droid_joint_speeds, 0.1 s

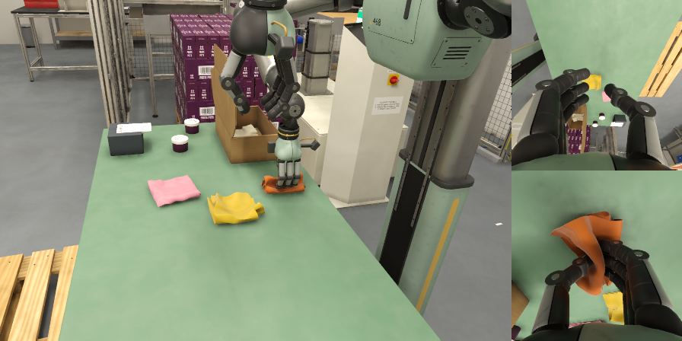R joints 75 21 -119 113 -63 -26 89, 334 -82 26, 0 1 -100, 0 100 1, 6, tips 0 -12 145, 23 9 146, 0 11 147, -23 9 146. L joints 135 45 -130 101 -73 34 -39, 529 282 398, -2 -13 -99, 100 -1 -1, 23, tips 0 21 145, 23 -19 147, 0 -19 146, -23 -19 146. Torso joints 892. Base. Camera 681 826 587, -24 -84 -48, -97 25 4

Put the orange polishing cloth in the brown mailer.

[0.11, 0.05, 0.08, 0.17, -0.14, 0.07, 0.13, 0.97, 0.000, 0.003, -0.010, 0.000, 0.000, 0.000, 0.000, 0.000, 0.000, 0.000, 0.000, 0.000, 0.00, 0.00, 0.00, 0.00, 0.00, 0.00, 0.00, 0.82, 0.000, 0.000, 0.000, 0.000, 0.000, 0.000, 0.000, 0.000, 0.000, 0.000, 0.000, 0.000, 0.000, 0.000, 0.000, 0.00]
